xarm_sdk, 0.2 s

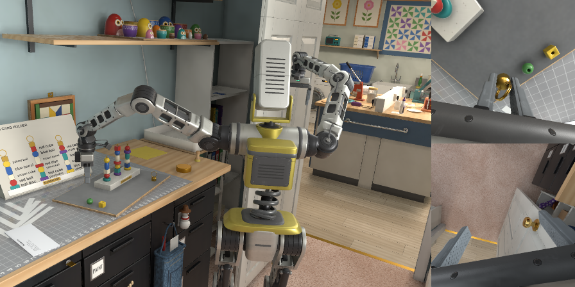R 471 -172 394, 0 0 -100, 0 100 0, 110. L 42 705 95, -1 1 -100, -95 -32 1, 21. Base. Camera -1425 215 719, 96 -1 -29, 1 -100 7
right.set_servo_cartesian([470.6, -172.3, 393.8, -180.0, 0.1, 180.0])
right.set_gripper_position(850)
left.set_servo_cartesian([42.0, 704.6, 95.3, 179.7, 0.4, -71.3])
left.set_gripper_position(165)
base.move(0.0, 0.0, 0.0)

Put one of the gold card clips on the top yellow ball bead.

right.set_servo_cartesian([470.8, -172.4, 393.9, -180.0, 0.0, 180.0])
left.set_servo_cartesian([83.8, 689.8, 123.7, 180.0, 0.3, -43.2])
left.set_gripper_position(0)
